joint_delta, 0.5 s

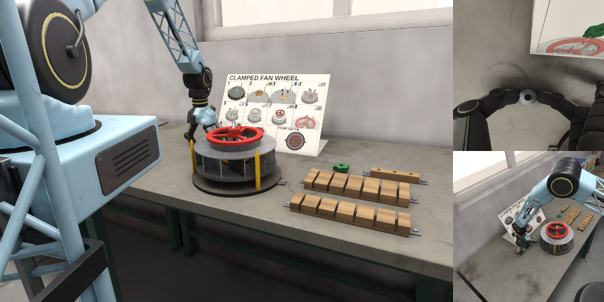R joints -14 56 -13 94 20 32 90, 768 65 3, 1 0 -100, -18 -98 0, 29, tips 0 -28 158, 30 125 157, 0 24 160, -30 122 160. Torso joints 609. Base. Camera -235 -378 400, 88 31 -35, 31 -95 -6

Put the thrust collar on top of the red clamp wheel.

R498487496506498509500483t500504498i500487510m500492497r500490508 B500500500
